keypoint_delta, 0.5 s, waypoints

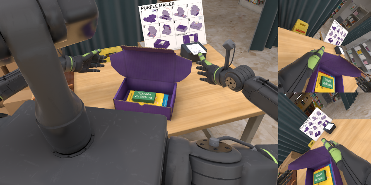R 156 453 657, -87 29 40, 48 33 81, 34, tips 66 98 75, 27 143 97, 4 153 102, -17 144 98, -39 123 85. L -166 453 730, 96 29 -5, 5 -34 -94, 28, tips 56 -104 74, 27 -140 101, 5 -153 102, -18 -145 97, -40 -123 85. Base. Camera 1461, -4 64 76, 100 6 0

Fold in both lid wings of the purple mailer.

R492501562504502507501500498t489506500i500500500m500500499r500500500l500500500 L537500556499500498502499489t500500500i500497496m500500500r500500500l500500500 B500500500
